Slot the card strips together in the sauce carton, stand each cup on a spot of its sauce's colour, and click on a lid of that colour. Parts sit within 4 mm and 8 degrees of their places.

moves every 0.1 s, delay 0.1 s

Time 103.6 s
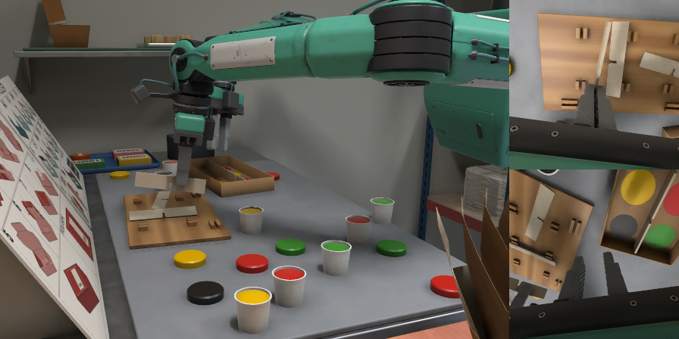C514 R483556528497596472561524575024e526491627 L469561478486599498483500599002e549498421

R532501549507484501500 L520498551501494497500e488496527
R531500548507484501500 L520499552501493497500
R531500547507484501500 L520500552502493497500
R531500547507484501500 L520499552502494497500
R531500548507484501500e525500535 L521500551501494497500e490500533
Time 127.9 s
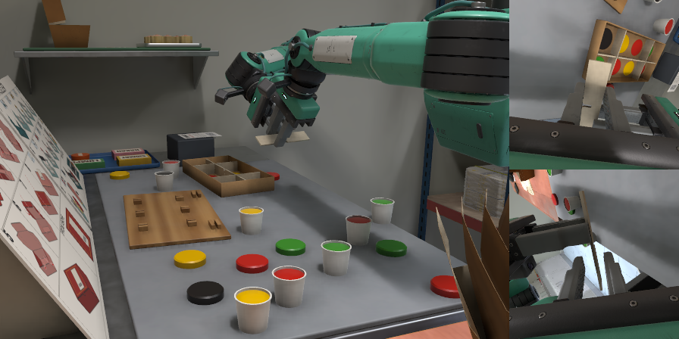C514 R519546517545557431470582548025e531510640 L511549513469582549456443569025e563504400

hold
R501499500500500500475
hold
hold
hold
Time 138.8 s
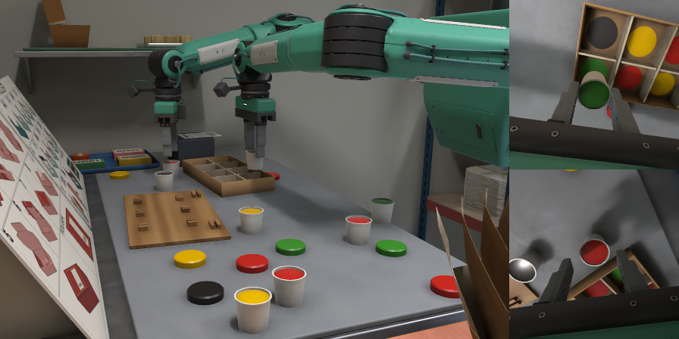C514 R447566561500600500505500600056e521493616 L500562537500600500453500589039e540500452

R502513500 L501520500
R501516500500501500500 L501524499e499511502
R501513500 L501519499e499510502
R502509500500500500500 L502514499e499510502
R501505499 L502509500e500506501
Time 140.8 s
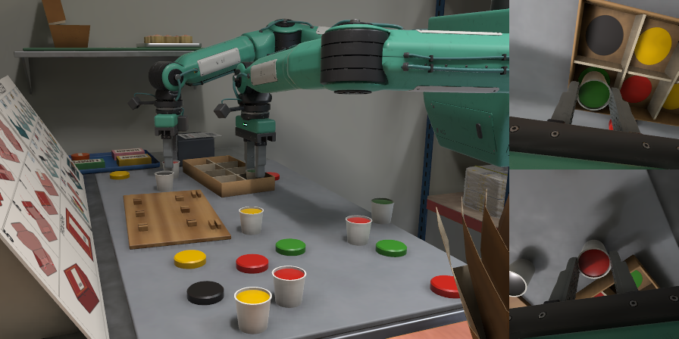C514 R447573561500600500506500600039e521497615 L500574537500600500453500589045e540506453

hold
R501497500 L501498500
R501491500 L501492500
R502483499 L501484498500500501505
R506474498 L502475487
R512468498 L502472473
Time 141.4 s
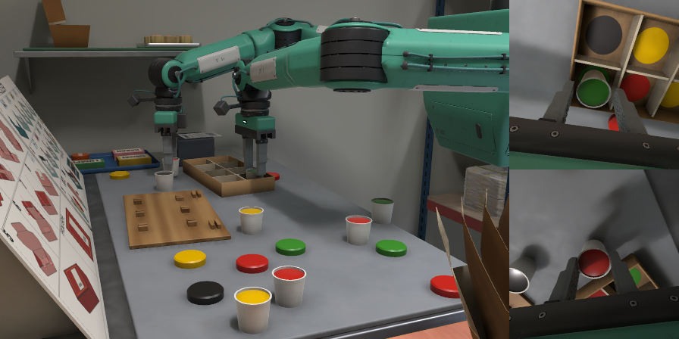C514 R447570561500600500506500600039e521495616 L500571537500600500453500589056e540504453

R524471496 L501478458e508487465
R536478493 L500488448e511494457
R543489493 L500495442e514498453
R542497493500500500500 L500498442e516502454
R534504494 L500499442e519501455
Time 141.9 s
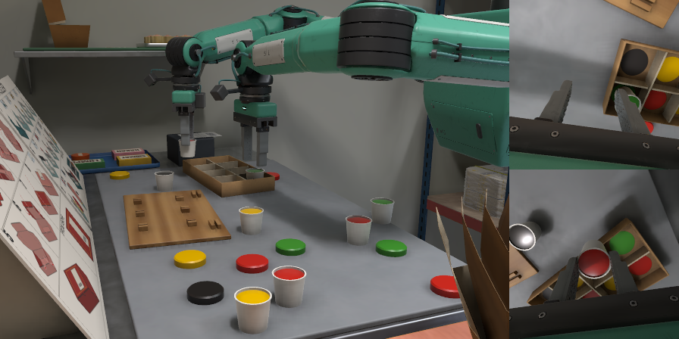C514 R463559559500600500506500600039e527486626 L500562512499600500453500588056e546499428

R524506496 L501500442e520501458
R513505497 L501499441e522502459
L500499442e522501463
L500502444
L500505447
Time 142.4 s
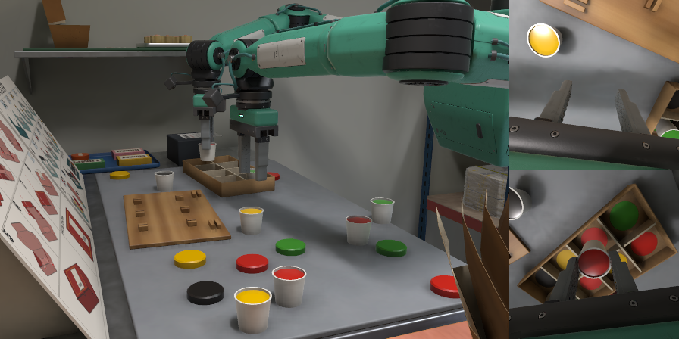C514 R471561557500600500506500600039e528486629 L499563482499600500454500589056e558499407

L501509457
L501511470
L501508485
hold
R501499501 L501499500500500500500
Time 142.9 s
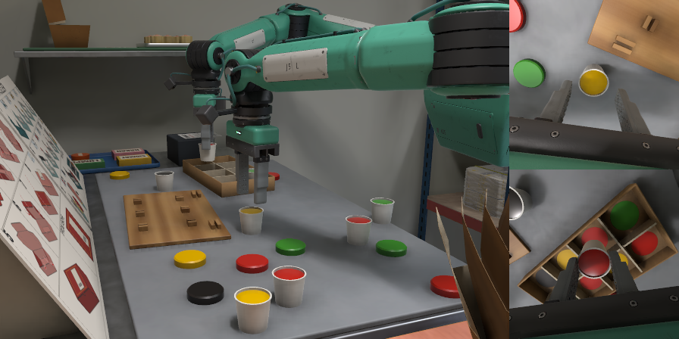C514 R471561557500600500506500600039e528486629 L499567466500600500454500589056e564502399

L501499500
R501501500 L501500500
R502510500 L501506500
R502519500 L501513500
R502522500e496509496 L501515500e497506503
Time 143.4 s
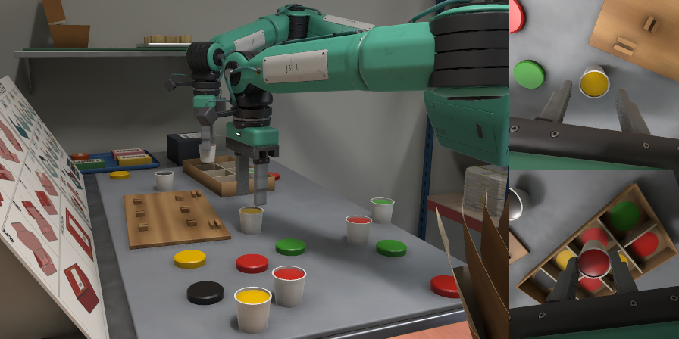C514 R471563557500600500506500600039e528486629 L499568466500600500454500589056e564503399

R501519500e496507495 L501513500e498504504
R502514500 L501509500
R502509501 L501506500
R501503500
hold
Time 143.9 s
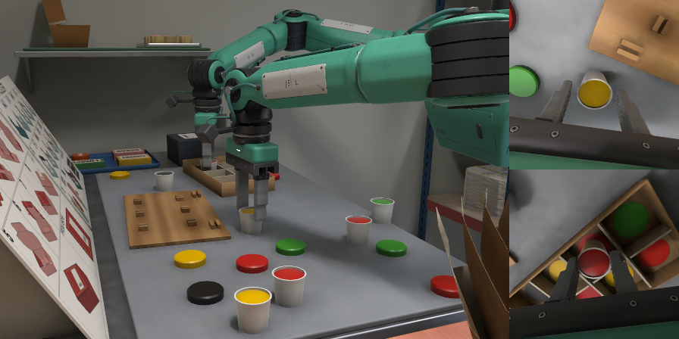C514 R472572557500600500506500600039e527490628 L499574466500600500454500589056e563505399

L501499500500500500481
hold
hold
hold
hold
L501499500500500500497
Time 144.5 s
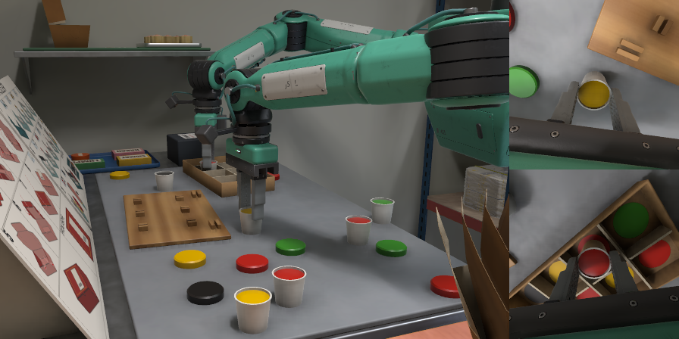C514 R471572557500600500506500600039e526490628 L499574466500600500454500589039e563505399

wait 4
L501499501
hold
hold
hold
R501499500500500500512
hold
hold
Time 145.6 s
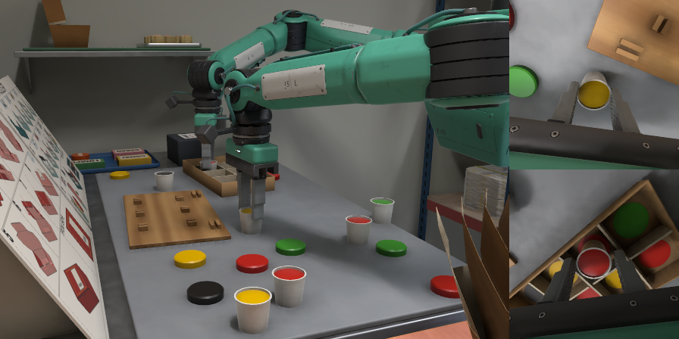C514 R471572557500600500506500600051e526490628 L499574466500600500454500589039e563505399

hold
R501495500 L501495500
R501488500 L501488500
R505478503 L501478502
R512468507 L500468506
R524467515 L497463517
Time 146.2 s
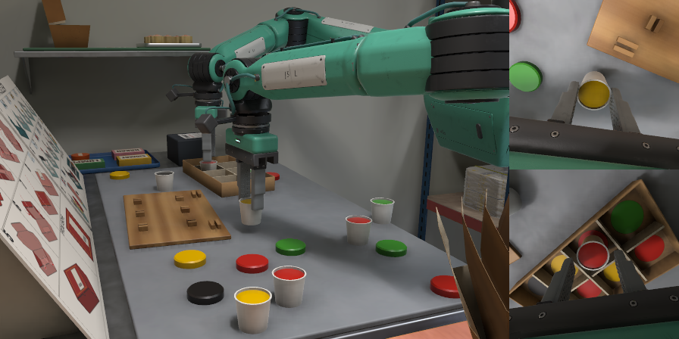C514 R473564559500600500506500600051e529487631 L499567467500600500453500589039e563502400

R537475523e521487532 L493464531e483483523
R546486529e526492539 L490475542e477486533
R550494532e528498541 L488486549e474493539
R551499532e530503541 L487495551e474499542
R551500531e532505540 L486498551e475501544
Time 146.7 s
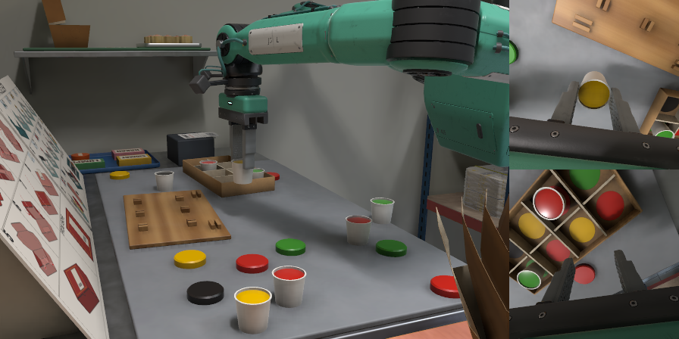C514 R496557573499600500506500600051e543483651 L493556488500600500453500589039e552496416

R551501531e534509538 L487499551e476502546
R550501530e535512536 L488499551e479502547
R544504526e532514530 L488500551e481503548
R534507520e525513523 L487500550e484504550
R522507512e515509513 L486500550e487503551
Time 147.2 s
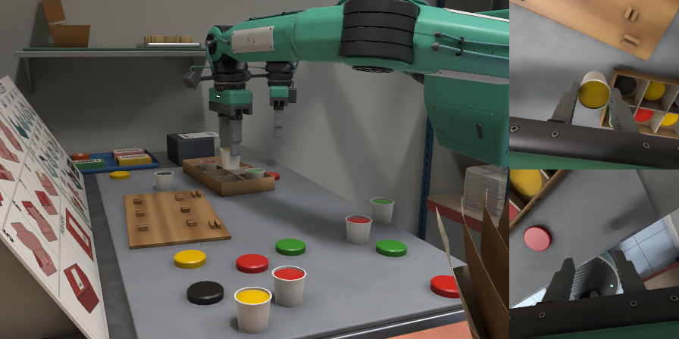C514 R517559586499600500506500600051e558488666 L487556512500600500454501589039e544496436

R511504505 L486499550
L488502549
L489507547
L490511539
L493514528
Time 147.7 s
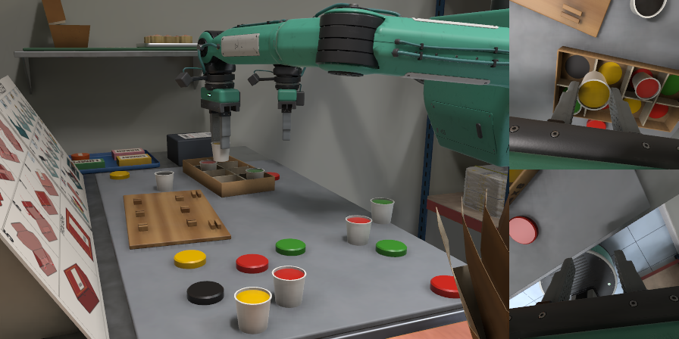C514 R521561588500600500506500600051e562490670 L480559540501600500453501589039e539500468

L497513515
hold
hold
L501499499
L501499500
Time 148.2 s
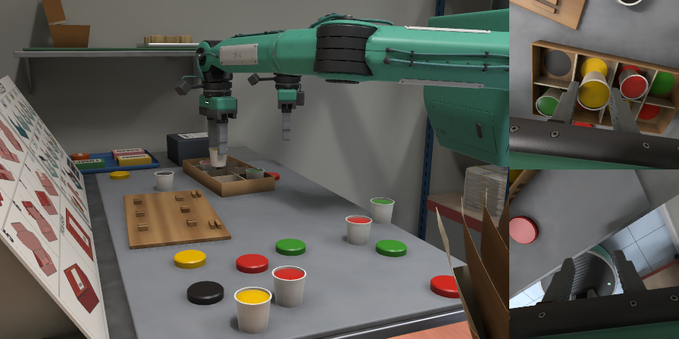C514 R521561588500600500506500600051e562490670 L479562544500600500453500589039e539503473

hold
L501504499
L501514499e500507504
L501522499e500511504
L501522499e500511504
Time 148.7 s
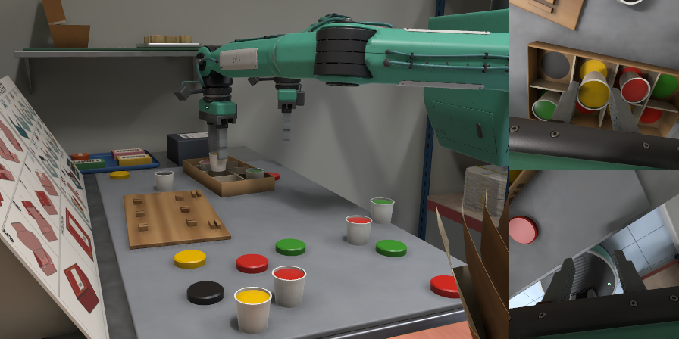C514 R521561588500600500506500600051e562490670 L478568544500600500454500589039e539505474

L501516499
L501511499
L501506499
hold
hold
